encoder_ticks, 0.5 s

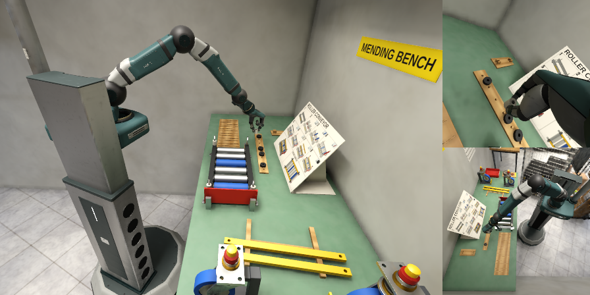R joints 47 52 88 1 1, 533 -477 114, 4 -3 -100, 68 -73 5, 6, tips 15 31 124, 16 60 125, 6 44 65. Torso joints 750. Base. Camera -548 -728 654, 79 33 -52, 40 -92 2
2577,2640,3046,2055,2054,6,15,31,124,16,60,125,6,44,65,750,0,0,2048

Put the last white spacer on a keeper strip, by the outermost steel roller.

2645,2478,3255,2015,2049,0,16,40,121,17,52,123,6,45,63,750,0,0,2048
